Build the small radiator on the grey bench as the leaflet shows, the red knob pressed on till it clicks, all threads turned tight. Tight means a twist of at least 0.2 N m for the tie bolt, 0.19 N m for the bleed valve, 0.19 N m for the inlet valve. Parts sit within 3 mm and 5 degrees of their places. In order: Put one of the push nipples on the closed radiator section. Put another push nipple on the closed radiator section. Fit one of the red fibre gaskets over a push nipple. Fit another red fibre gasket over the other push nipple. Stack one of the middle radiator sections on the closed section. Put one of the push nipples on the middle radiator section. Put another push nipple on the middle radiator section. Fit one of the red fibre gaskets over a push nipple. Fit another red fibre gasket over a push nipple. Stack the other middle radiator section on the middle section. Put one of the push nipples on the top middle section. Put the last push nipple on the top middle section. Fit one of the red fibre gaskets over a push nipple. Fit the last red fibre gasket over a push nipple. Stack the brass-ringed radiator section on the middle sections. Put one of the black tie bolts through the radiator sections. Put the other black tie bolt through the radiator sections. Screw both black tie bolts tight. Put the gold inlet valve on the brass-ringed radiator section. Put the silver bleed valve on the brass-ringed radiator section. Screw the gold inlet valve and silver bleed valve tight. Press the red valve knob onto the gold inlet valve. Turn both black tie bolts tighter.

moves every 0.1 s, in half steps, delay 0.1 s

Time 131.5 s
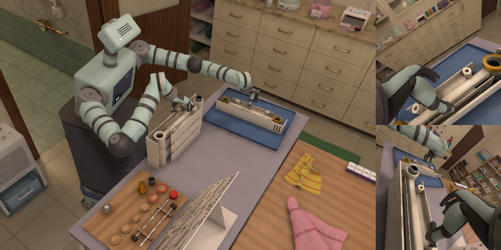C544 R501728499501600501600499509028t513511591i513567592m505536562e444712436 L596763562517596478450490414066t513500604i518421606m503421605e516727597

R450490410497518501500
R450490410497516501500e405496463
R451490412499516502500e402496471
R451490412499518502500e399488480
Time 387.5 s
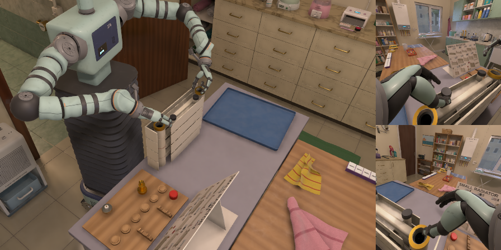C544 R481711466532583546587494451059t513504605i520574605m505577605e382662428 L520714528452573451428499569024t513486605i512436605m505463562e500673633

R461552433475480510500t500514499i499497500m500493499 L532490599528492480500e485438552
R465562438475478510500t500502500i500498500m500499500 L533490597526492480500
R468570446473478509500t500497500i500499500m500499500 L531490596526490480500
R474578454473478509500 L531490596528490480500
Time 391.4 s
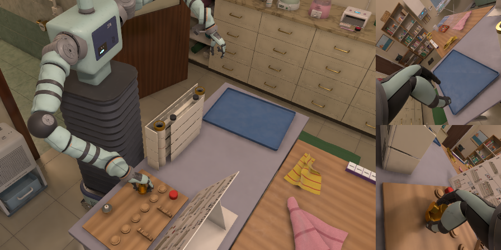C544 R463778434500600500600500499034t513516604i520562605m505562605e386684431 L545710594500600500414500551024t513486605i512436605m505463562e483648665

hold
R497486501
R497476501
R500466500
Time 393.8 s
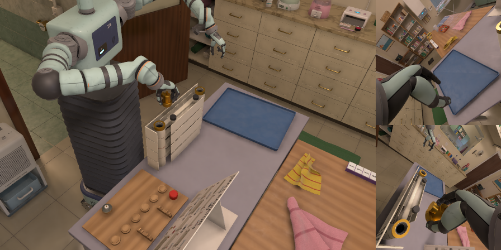C544 R488692478499600499585501553033t513516604i520561606m505562605e402643431 L545710594500600500414500551024t513486605i512436605m505463562e483648665

R545524587501484498500
R545528587501484498500
R545530587501484498500
R545530587501486498500t500514497
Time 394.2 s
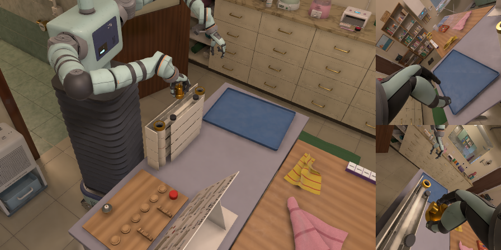C544 R500698498499600499577501563033t513516604i520561606m505562605e422647438 L545710594500600500414500551024t513486605i512436605m505463562e483648665

R545528587501486498500
R545528587501484498500
R545530587501484498500e571528568
R544530584501482498500e565532573
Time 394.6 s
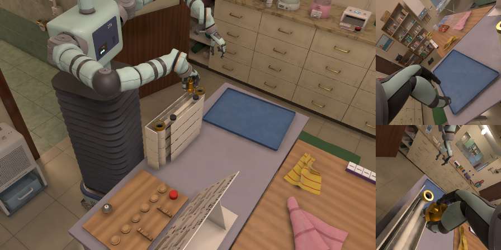C544 R511705517499600499569501572033t513516604i520561606m505562605e439653450 L545710595500600500414500551024t513486605i512436605m505463562e482648665

R543532581501482498500e558536576 Le504496495
R539538574503486499500e549540575
R532538558501490498500
R516526531501494498500
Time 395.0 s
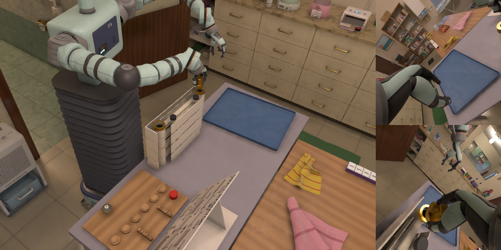C544 R521713535499600499559501580033t513516604i520561606m505562605e452660466 L545711595500600500414500551024t513486605i512436605m505463562e483648665

R502506507
hold
hold
hold
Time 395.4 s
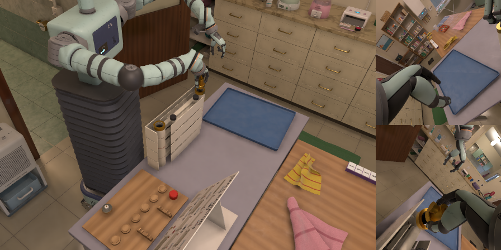C544 R522715538499600500558501581033t513516604i520561606m505562605e455663471 L545710595500600500414500551024t513486605i512436605m505463562e483648665

hold
hold
R497496497
hold
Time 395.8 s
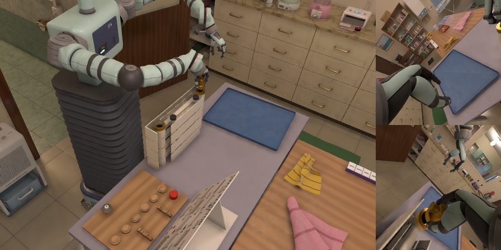C544 R522715538499600500558501581033t513516604i520561606m505562605e455663471 L545710595500600500414500551024t513486605i512436605m505463562e483648665

R497496497
hold
hold
R497498503
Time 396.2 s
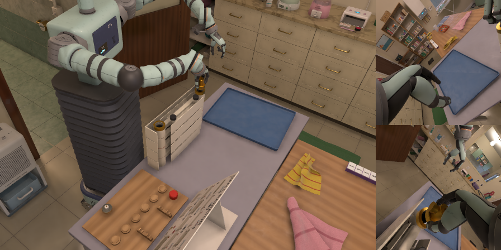C544 R522715537499600500558501581033t513516604i520561606m505562605e455663470 L545710595500600500414500551024t513486605i512436605m505463562e483648665

R496502505
R497504503
R496504499
R496504499
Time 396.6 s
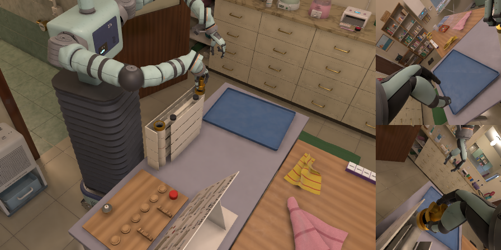C544 R522717538499600500558501581033t513516604i520561606m505562605e455664471 L545710595500600500414500551024t513486605i512436605m505463562e483648665

R496504499
R496504499
hold
R496498499
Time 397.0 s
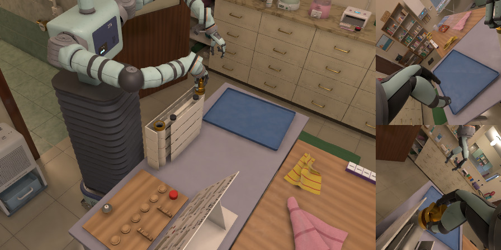C544 R522719538500600500558500581033t513515604i520560605m505561605e455665471 L545710594500600500414500551024t513486605i512436605m505463562e483648665

hold
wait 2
R496498499500540500500t501514498i500494499m500495499
R496498499498580499500t501512498i500495499
R494498498498592499500t502511499i500496499m499496499
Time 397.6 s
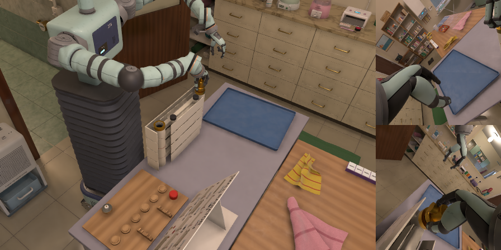C544 R522719538499600500568500573033t512515604i520560605m506561605e455662471 L545710595500600500414500551024t513486605i512436605m505463562e483648665

R494498498500594500500t502509499
R496498499500596500500i499496499
R496498499500596500500t503507499m500495499
R496498499498594499500
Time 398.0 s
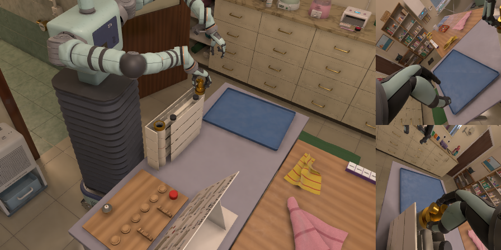C544 R522719538499600500599501510034t512515604i521561605m505562605e457652477 L545711595500600500414500551024t513486605i512436605m505463562e483648665

R496498499498594499500
R496496501498594499500t501507499m500496499
R496496501498594499500
R496498501497594501500
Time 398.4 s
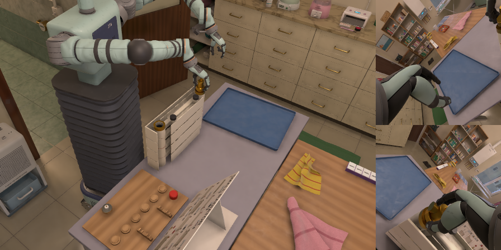C544 R522719537500600501581500442034t513515604i520561605m505562605e461648494 L545710595500600500414500551024t513486605i512436605m505463562e483648665

R494498500497588501500i499496499
R493496502500554500500t502507499
R493496502500518500500
R494496500
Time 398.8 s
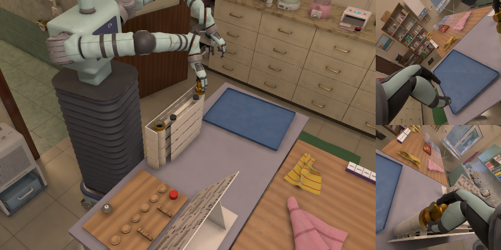C544 R522719538500600500535500406034t512515604i520562605m505562605e462650511 L545711595500600500414500551024t513486605i512436605m505463562e483648665

hold
R496498501t501505500i499497500m500497500
Rt500502500i500499500m500499500
Rt500499500i500501500m500501500
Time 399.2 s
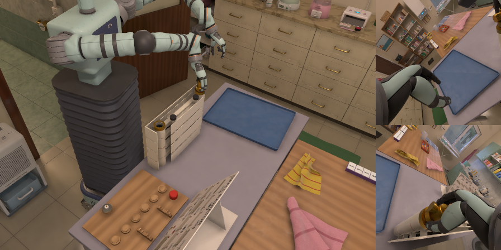C544 R522719537500600500534500406034t513515604i520562605m505562605e462651511 L545710594500600500414500551024t513486605i512436605m505463562e483648665

R496498501t500498500i500501500m500501500
Rt500497500i500502500m500502500
Rt500497500i500502500m500502500
Rt500494500i500506500m500506500
Rm500506500
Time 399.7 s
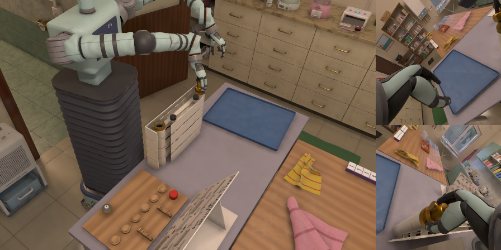C544 R522719538500600500534500406040t513512605i520565605m505566606e462651512 L545710595500600500414500551024t513486605i512436605m505463562e483648665

hold
hold
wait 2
R496494499
R496484499
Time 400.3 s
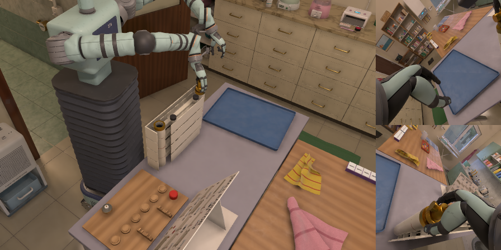C544 R522719538500600500534500406050t513508605i520570605m505571606e462651512 L545710595500600500414500551024t513486605i512436605m505463562e483648665

R496472499
R496460499
R496448499
R497442497
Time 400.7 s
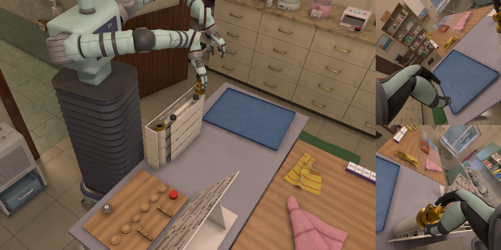C544 R522714538500600500534500406050t513508605i520570605m505571606e461647511 L545710595500600500414500551024t513486605i512436605m505463562e483648665

R493446491t500498500i500502500m500502500
R471470462i500503500
R447498430t500498500
R438510414
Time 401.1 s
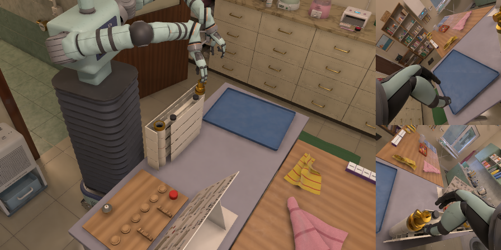C544 R520704535500600500534500406052t513507605i520571605m505572606e460639506 L545710595500600500414500551024t513486605i512436605m505463562e483648665

R435512409
R436512411499498502500
R438514414
R437514416
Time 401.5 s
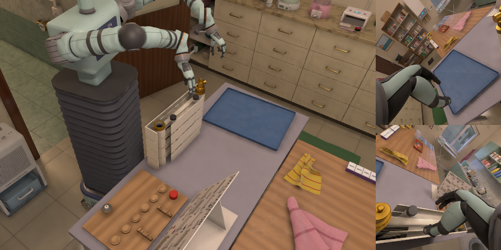C544 R506707515501600500535500406054t513506605i520573605m505573606e455631485 L545710594500600500414500551024t513486605i512436605m505463562e483648665

R435514415499500502500
R436512413
R436514411499498502500
R436514411
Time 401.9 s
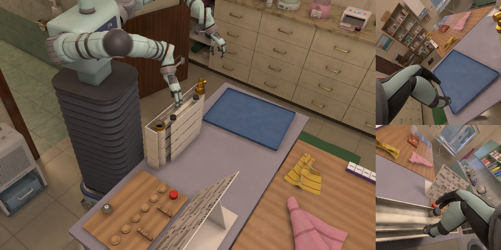C544 R493710497501600500536500407054t513506605i520573605m505573606e446629467 L545710595500600500414500551024t513486605i512436605m505463562e483648665

R438512414
R438512414
R437512416
R437512416500498500500
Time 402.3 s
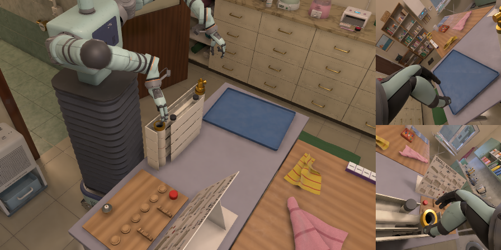C544 R479713478500600500537500407054t513506605i520573605m505573606e432629450 L545710594500600500414500551024t513486605i512436605m505463562e483648665

R440512414
R439514416
R437512416499498502500
R437512416
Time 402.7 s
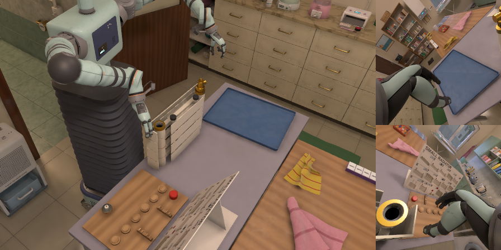C544 R465717459500600500538500407054t513506605i520573605m505573606e411633437 L545710594500600500414500551024t513486605i512436605m505463562e483648665

R439516416
R442524419
R443534422498498499500
R446548427
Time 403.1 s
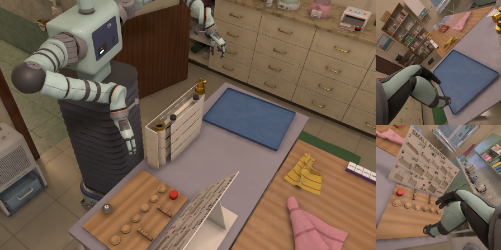C544 R452721440500600500539501408054t513506605i520573605m505573606e387638431 L545710594500600500414500551024t513486605i512436605m505463562e483648665

R452560434
R459570443
R463578450500498500500
R468584459
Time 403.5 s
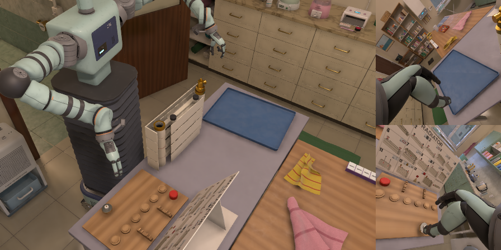C544 R441735425500600500539500408054t513506605i520573605m505573606e378642430 L545710594500600500414500551024t513486605i512436605m505463562e483648665

R471588462
R471590464e520554490
R471586464498498499500e520556492
R474576467e525550494
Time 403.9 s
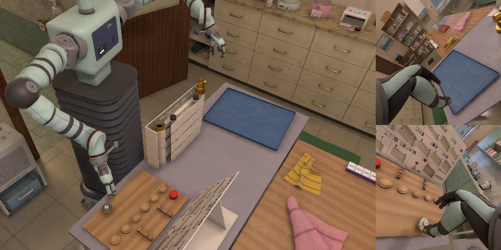C544 R435755416499600500541501409054t513506605i520573605m505573606e382652428 L545710594500600500414500551024t513486605i512436605m505463562e483648665

R479560475e516542497 Le503498497
R490532488e503526499
R496508499e500512500
R499498502500500500500e500502500
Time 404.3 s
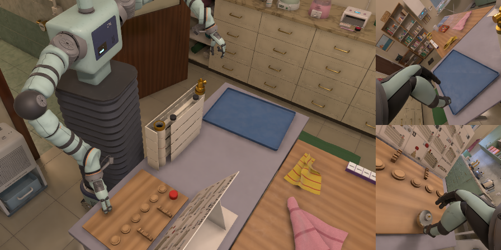C544 R430769410500600500541500409054t513506605i520573605m505573606e385660428 L545710594500600500414500551024t513486605i512436605m505463562e483648665

Re500498500
R499496502
hold
Lt500503501i501496501m500500504
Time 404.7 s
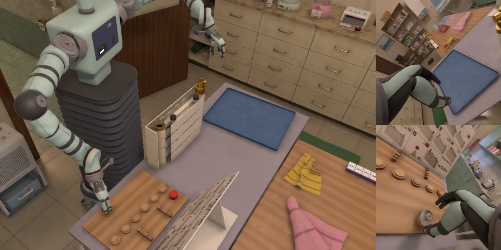C544 R430769410500600500541500409054t513506605i520573605m505573606e385661428 L545710594500600500414500551024t513486605i512436605m505463562e483648665

Lt500510501i501488501m499496519
Lt500518500i503482500m498478536
Lt500521498i504481498m499456538
Lt500517498i504486498m501454525
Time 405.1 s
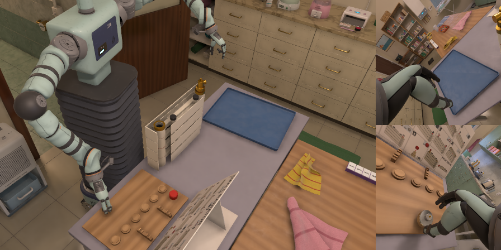C544 R430769410500600500541500409054t513506605i520573605m505573606e385661428 L545710594500600500414500551039t513494606i514425607m504461581e483648665

Li505492498m502464508
Lt500504499
hold
hold
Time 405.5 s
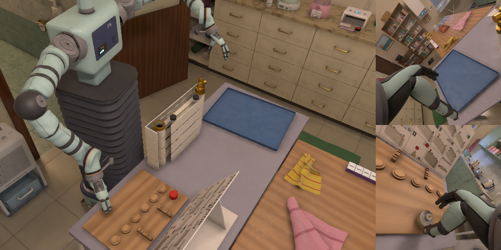C544 R430769410500600500541500409054t513506605i520573605m505573606e385661428 L545710594500600500414500551081t513510603i519412604m505413605e483648665

Lm500499500
R499498502
R499514504
R499532504
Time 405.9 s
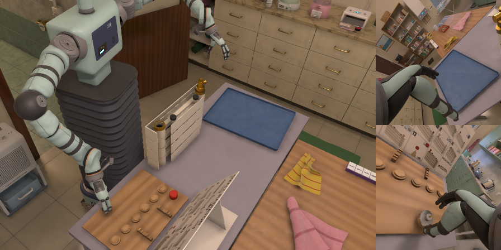C544 R431770410500600500541500409054t513506605i520573605m505573606e385661428 L545710594500600500414500551081t513511603i520411604m506411605e483648665

R497532501
R497524501
R497516501
R498508499
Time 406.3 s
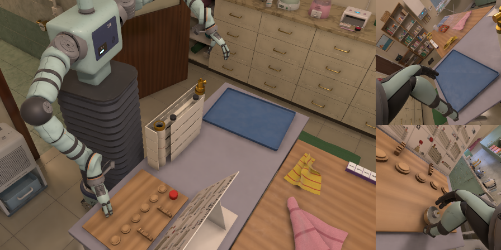C544 R431777411500600500541500409054t513506605i520573605m505573606e388667428 L545710594500600500414500551081t513511603i520411604m506411605e483648665

R499504502e496510501
hold
hold
R497496501t500502500i500497500m500498500
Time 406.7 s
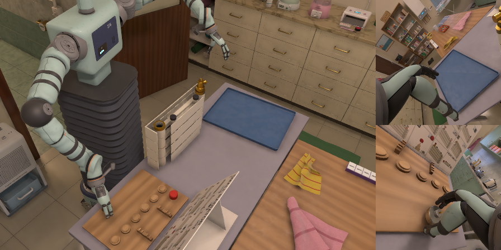C544 R431778411500600500541500409054t513506605i520573605m505573606e387669428 L545710594500600500414500551081t513511603i520411604m506411605e483648665

Rt500508500i500492500m500492500
Rt500512500i500488500m500488500
Rt500512500i500488500m500488500
Rt500511500i499489500m500489500
Rt500500499i499499500m500499499
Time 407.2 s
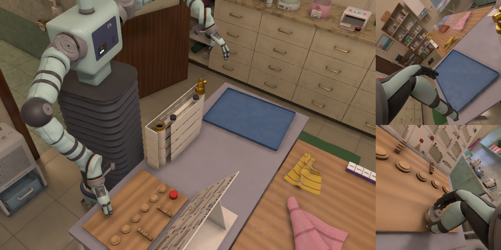C544 R431778411500600500541500409036t513515605i521563605m505563606e387668428 L545710594500600500414500551081t513511603i520411604m506411605e483648665

Rt500507498i499498499m500497498
Rt501513497i499496498m500496497
Rt501516497i499494499m500494498
Rt501516497i499493499m500492498
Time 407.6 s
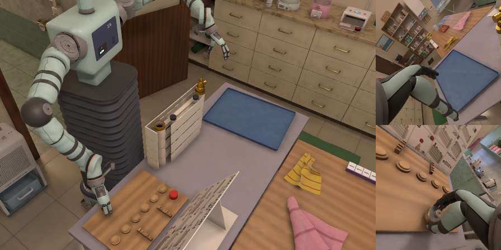C544 R430778411500600500541500409034t513515604i520562605m505562605e387668428 L545710594500600500414500551081t513511603i520411604m506411605e483648665

hold
Ri499492498
hold
hold
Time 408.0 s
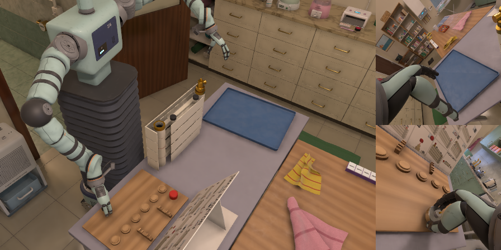C544 R430778411500600500541500409033t513516604i520561605m505562605e387668428 L545710594500600500414500551081t513511603i520411604m506411605e483648665

hold
hold
R499496504
hold
hold
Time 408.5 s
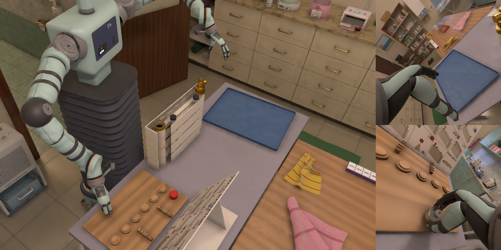C544 R431778411500600500541500409033t513516604i520561605m505562605e387668428 L545710594500600500414500551081t513511603i520411604m506411605e483648665

R499486502
R499474502
R497466501
R502458505500498500500
